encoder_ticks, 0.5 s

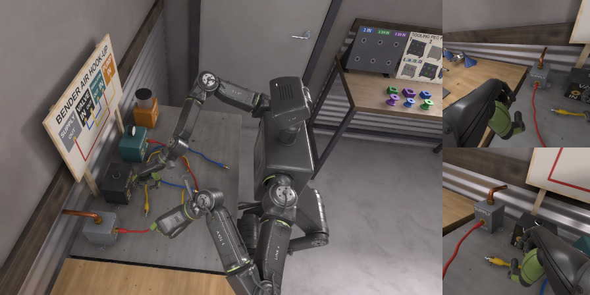R joints 109 6 -113 92 -122 43 -70, 529 143 959, 5 43 -90, 99 11 10, 12, tips 17 28 106, 17 66 108, 6 44 74, -10 40 66, -21 39 60. L joints 95 80 -70 136 67 -91 105, 419 305 1052, 31 -31 -90, -71 -70 0, 12, tips 17 -27 107, 17 -66 108, 6 -44 74, -10 -40 66, -22 -39 60. Torso joints 362. Base. Camera 276 686 1911, -2 -64 -76, -99 -7 9
3289,2117,759,3093,663,2541,1248,12,17,28,106,17,66,108,6,44,74,-10,40,66,-21,39,60,3126,2958,1256,3594,2811,1014,3247,12,17,-27,107,17,-66,108,6,-44,74,-10,-40,66,-22,-39,60,362,0,0,2048

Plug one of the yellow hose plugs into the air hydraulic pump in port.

3205,2105,741,3052,560,2460,1237,12,17,28,106,17,66,108,6,44,74,-10,40,66,-22,39,59,3125,2959,1256,3596,2811,1015,3248,13,17,-27,107,17,-66,107,6,-44,74,-10,-40,65,-21,-39,59,362,0,0,2048
